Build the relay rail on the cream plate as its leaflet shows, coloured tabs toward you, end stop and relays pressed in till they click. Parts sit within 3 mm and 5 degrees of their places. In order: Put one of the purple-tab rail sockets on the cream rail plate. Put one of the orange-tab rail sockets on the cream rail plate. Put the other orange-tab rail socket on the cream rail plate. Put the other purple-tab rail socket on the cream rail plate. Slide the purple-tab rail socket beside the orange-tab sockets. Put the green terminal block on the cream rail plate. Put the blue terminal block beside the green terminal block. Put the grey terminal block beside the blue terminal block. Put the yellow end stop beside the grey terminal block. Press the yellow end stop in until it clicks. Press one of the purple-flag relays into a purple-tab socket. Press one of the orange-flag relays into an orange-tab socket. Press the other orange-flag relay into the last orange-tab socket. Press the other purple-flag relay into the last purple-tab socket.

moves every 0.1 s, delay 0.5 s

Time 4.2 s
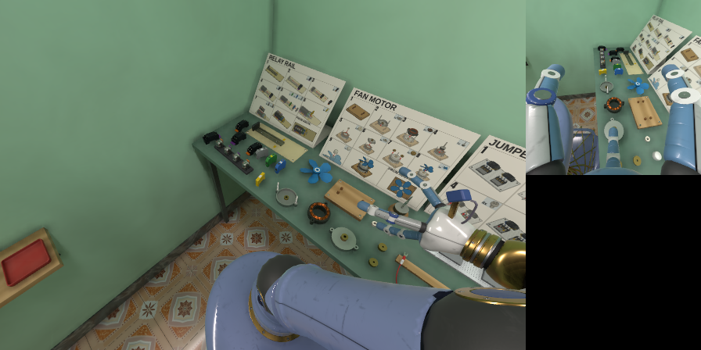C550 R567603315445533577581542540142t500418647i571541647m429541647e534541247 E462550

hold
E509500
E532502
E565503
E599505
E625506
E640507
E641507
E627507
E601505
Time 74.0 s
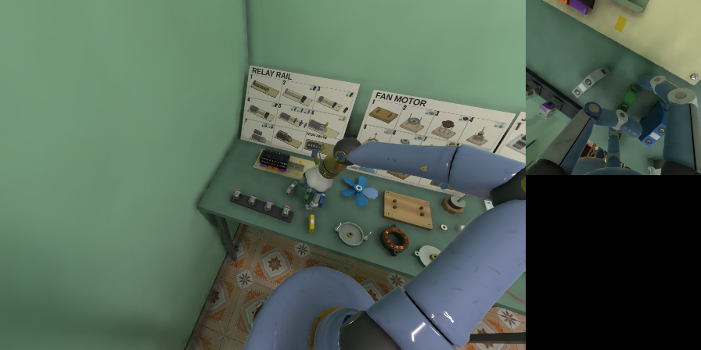C553 R537665356470594512587533464062t500528603i538522647m461522647e601570292 E520553

Rt500500501i486499498m514497498
hold
Ri485499497
hold
hold
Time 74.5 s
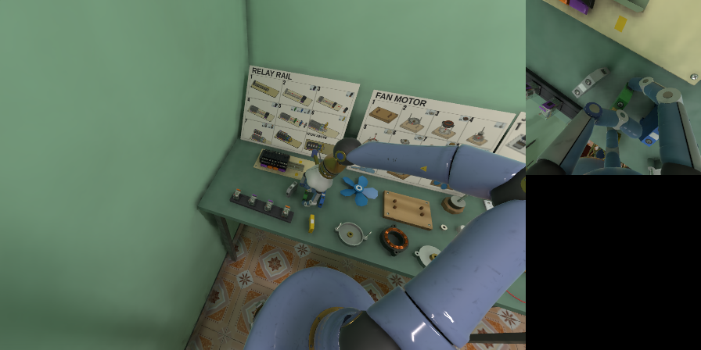C553 R537665356470594512587533464052t500528602i533514648m466515649e601570292 E520553

R500494500
R500486501
R501474504500499500500
R502466510500498500500
R505468525500495500500
R508476541500492500500
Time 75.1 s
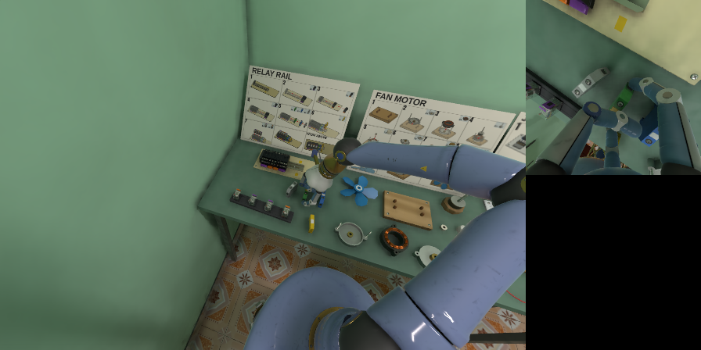C553 R537665356470594512587533464052t500528603i533515649m466515649e601570292 E520553

R511488551500491501500
R511498552500491500500
R510512545500492500500
R507523535501494500500
R505527521501496500500
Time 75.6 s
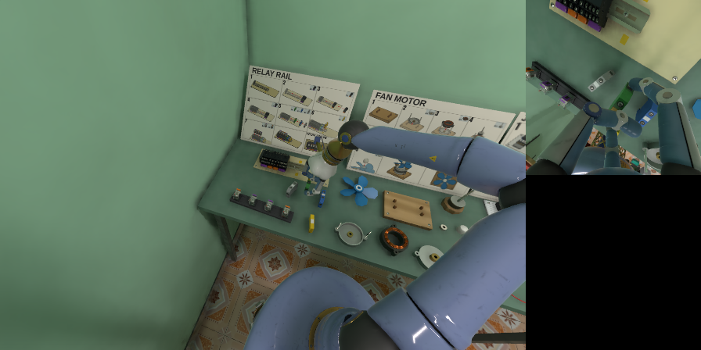C553 R539652362470595512589533467052t500528603i533515649m466515649e601568291 E520553

R502526509
R501520502501500499500
R500512500
R499505500
hold
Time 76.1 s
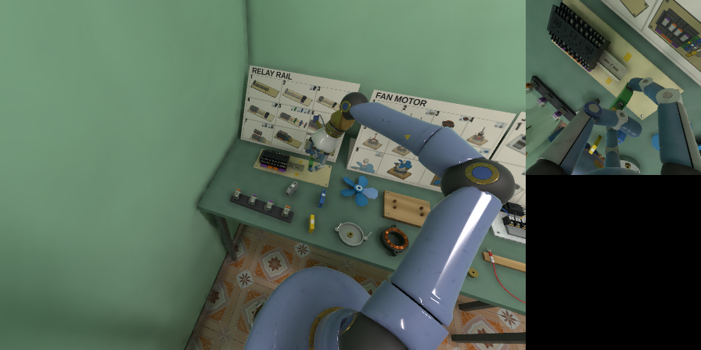C553 R544655386467594505592533481052t500528603i533515649m466515649e594586309 E520553

hold
hold
hold
R499502500500500499500
R497505501
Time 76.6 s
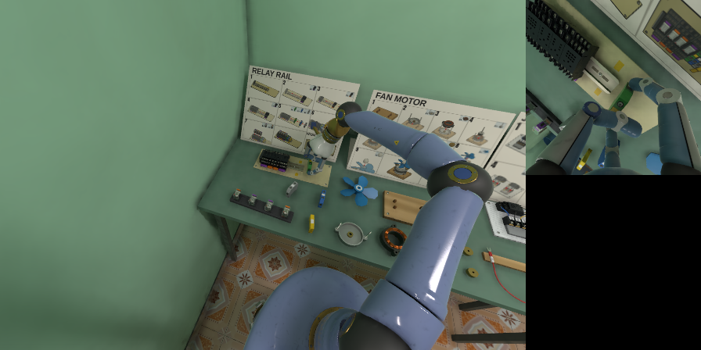C553 R545662387468594506593533482052t500528603i533515649m466515649e595589310 E520553

R495506502
R494504502
R493502502
R493501502
R495501500
R496500499
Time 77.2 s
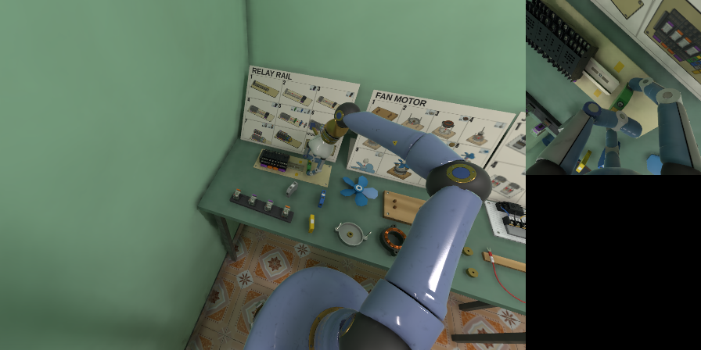C553 R544663387469595506593532482052t500528603i533515649m466515649e594589311 E520553

R497500499500505500500
R496500500500509500500
R494500502501510500500
R492500503500508500500
R490500504500504500500
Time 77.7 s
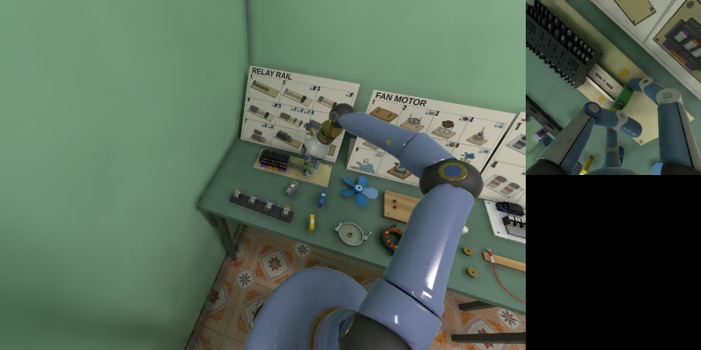C553 R541665388469595506593532482052t500528603i533515649m466515649e592590312 E520553

R487500505
R482500506
R478500507
R480500507
R485500505
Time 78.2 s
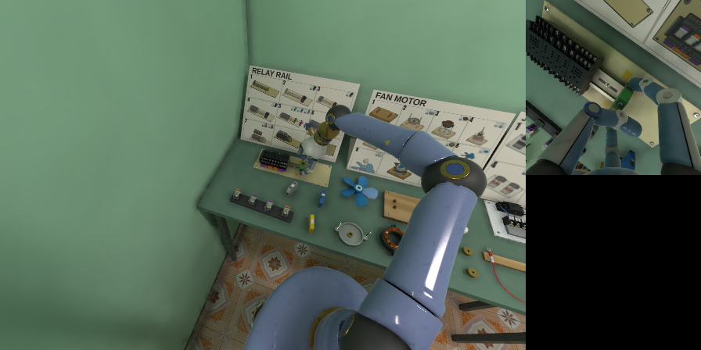C553 R538664389470595510590532470052t500528603i533515649m466515649e591587312 E520553

R490500503
R493500502
R496500502
hold
hold
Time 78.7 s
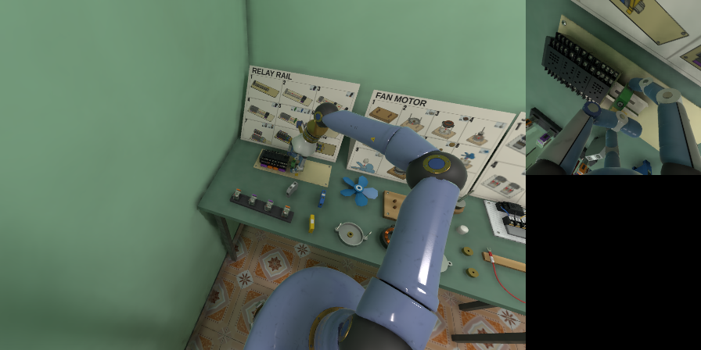C553 R529664392470595510590532470052t500528603i533515649m466515649e585588316 E520553

hold
hold
Ri510506500m490506500
Ri516509500m484509500
Ri517510500m483510500
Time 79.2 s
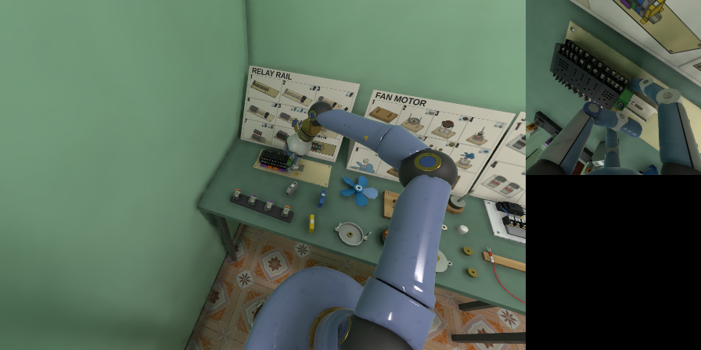C553 R526664394470595510590532470052t500528603i533516649m466516649e582589318 E520553

Ri511507499m491506499
Ri500502498m501502498
Ri496500498m505500498
Ri496499499m505500499
Ri498500499m503500499
hold
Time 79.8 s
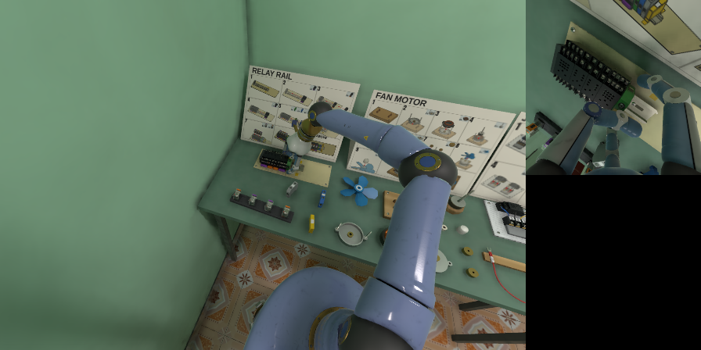C553 R526665394470595510590532470072t500528603i546524649m453523649e582589318 E520553

hold
hold
R500494500
R500487500
R500475499
R503467495
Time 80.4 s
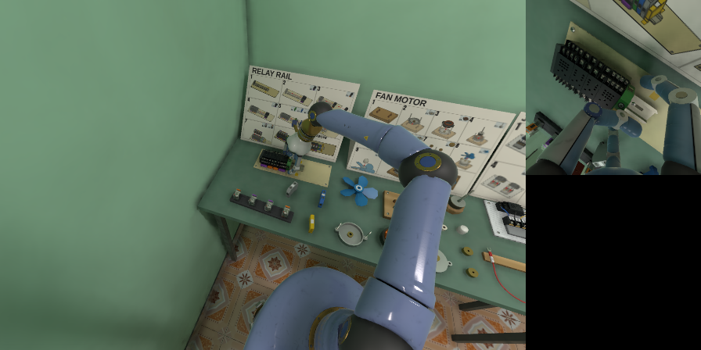C553 R526665394470595510590532470070t500528603i544525647m456525647e583589318 E520553

R513470480
R524480463
R533490452
R535496449
R534500449
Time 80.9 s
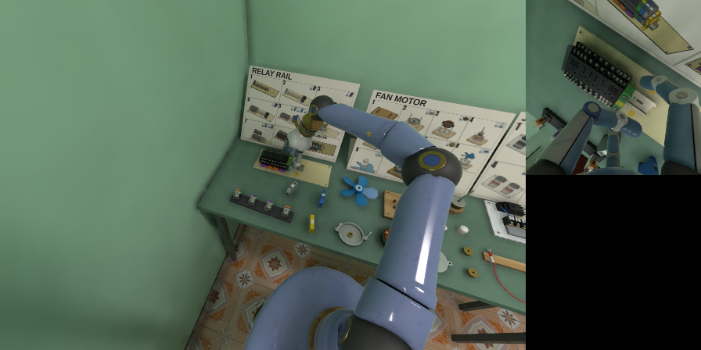C553 R526657393470595511590532470070t500528603i544526647m457525647e582586317 E520553

R532501451499500501500
R528500456
R524500463
R519504471e511494473
R514507479
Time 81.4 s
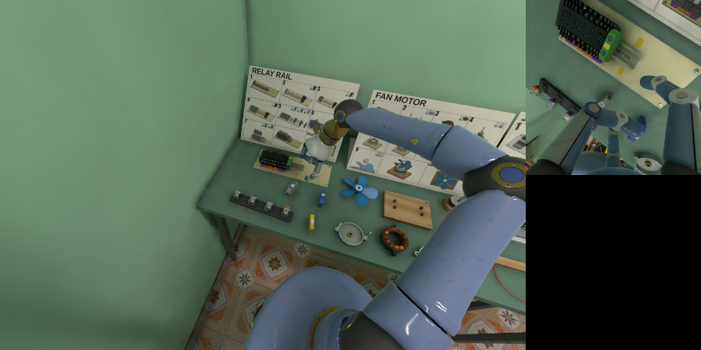C553 R540650372470595512590532470070t500528603i544526647m457525647e597574300 E520553

R508508489
R503507496
R501504499
R500502499
hold
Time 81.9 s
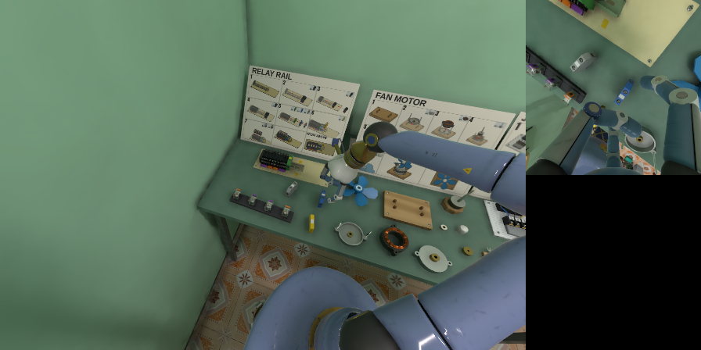C553 R552651353469594512589533469070t500528603i544526647m457525647e608568279 E520553

hold
hold
R499504501
R497509501
R495516501
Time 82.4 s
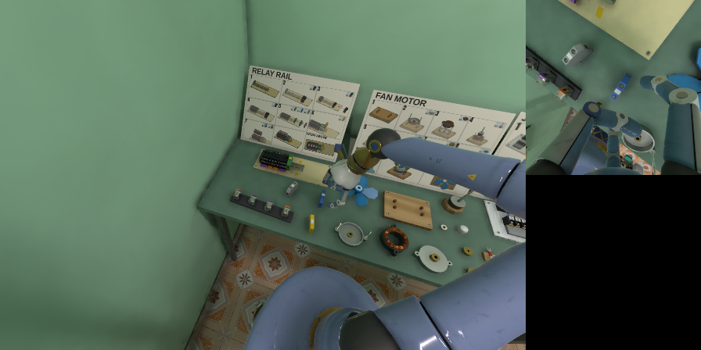C553 R554653351469594511589533469070t500528603i544526647m457525647e609569276 E520553

R493521501
R494520502
R495515502
R497510501
R498508500
hold
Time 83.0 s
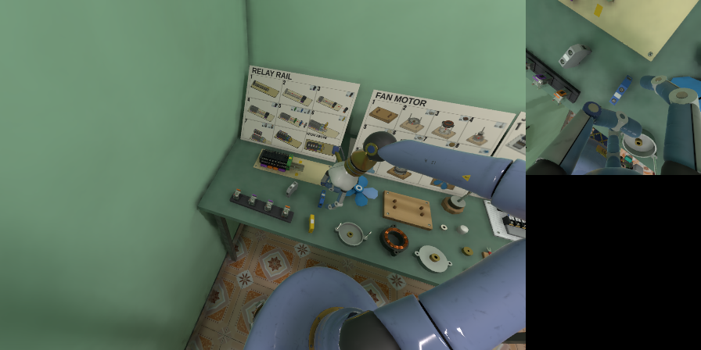C553 R552657351469595510589533469070t500528603i544526647m457525647e609570279 E520553

R499501500
hold
hold
hold
hold
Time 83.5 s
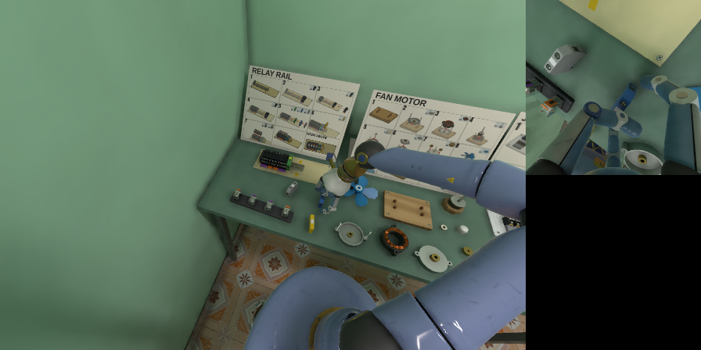C553 R550665352469594510589533469070t500528603i544526647m457525647e609573283 E520553

Ri487492500m514492500
Ri487493501
Ri488493501m513493500
Ri488493500m512493500
Ri486493499m513494499
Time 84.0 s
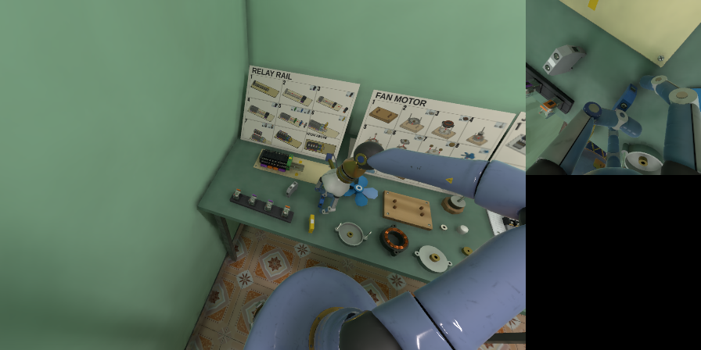C553 R550665352469594511589533469070t500528603i544526647m457525647e609573283 E520553

Ri486495498m514495498
Ri487498498m514498498
hold
hold
R500494500
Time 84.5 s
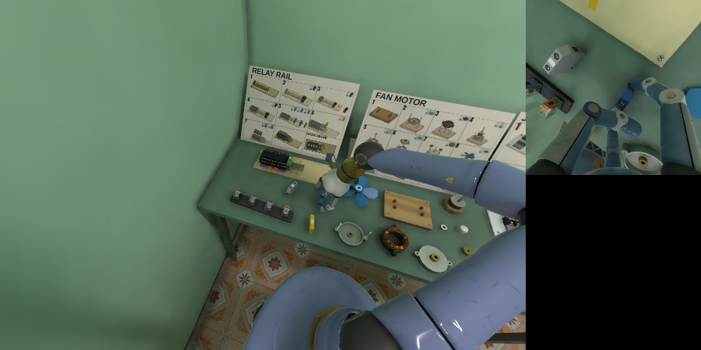C553 R550665352469594511589533469053t500528603i534517648m467516648e609573283 E520553

R500486501500499500500
R499474505
R498465512500499500500
R495467530500497500500
R492475548499495500500
R489488559499494501500
R489499559500494500500
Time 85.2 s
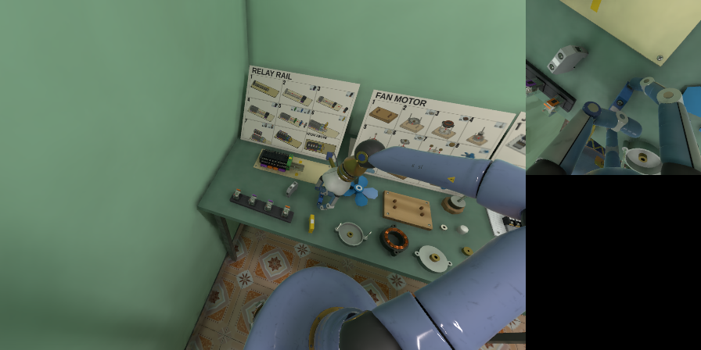C553 R550663352469594511590533470052t500528603i534516649m467515649e609572282 E520553

R491512550501495500500
R493522538501497500500
R497527522502498500500
R499527510
R500520503501500499500
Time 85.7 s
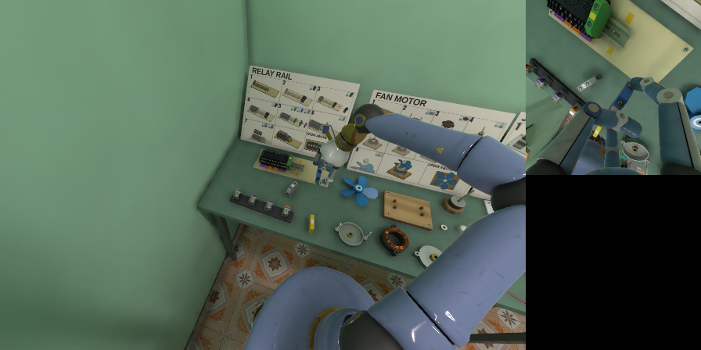C553 R547649370468595507591533475052t500528603i534516649m467515649e602575294 E520553

R500512500
R500506500
hold
hold
hold
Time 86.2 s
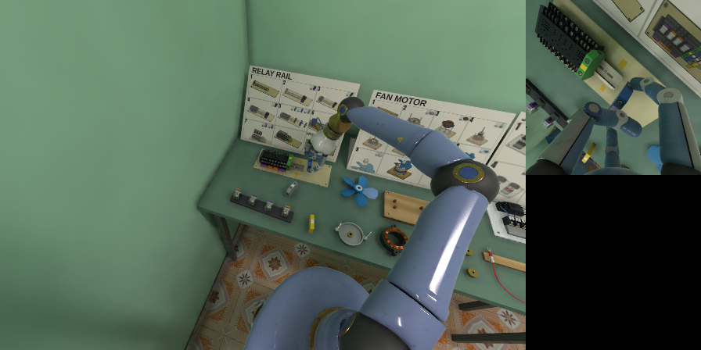C553 R544659387467594506592533481052t500528603i534516649m467515649e595587309 E520553

hold
R499502500
R498505501
R496506502
R495504502
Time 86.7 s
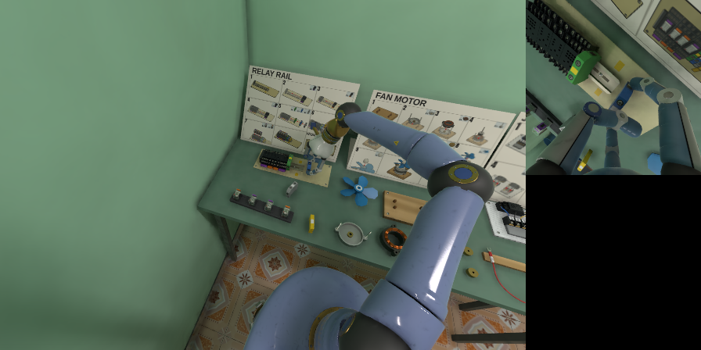C553 R544662387468595506593532481052t500528603i534516649m467515649e595589310 E520553

R494502502
R494501502
R494501500
R495501499500501500500
R496501499500505500500
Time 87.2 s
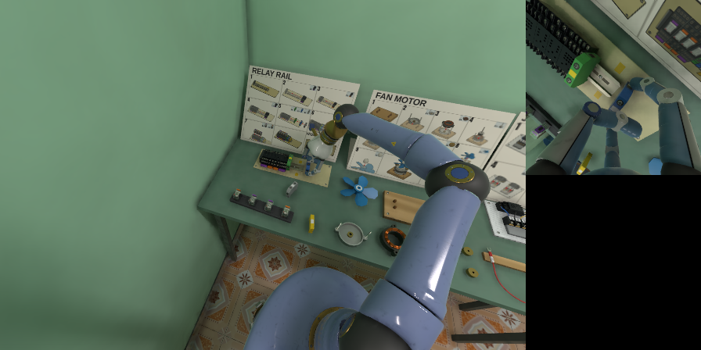C553 R543664387468595506593532481052t500528603i534516649m467515649e594589311 E520553

R496500501500509500500
R494500502500509500500
R491500503500508501500
R490500503
R490500503
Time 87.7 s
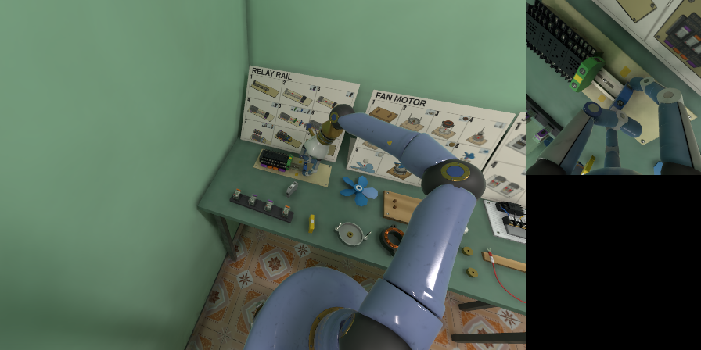C553 R541665388468595507592532480052t500528603i534516649m467515649e593589312 E520553

R487500505
R484500506
R485500505
R489500503
R492500502
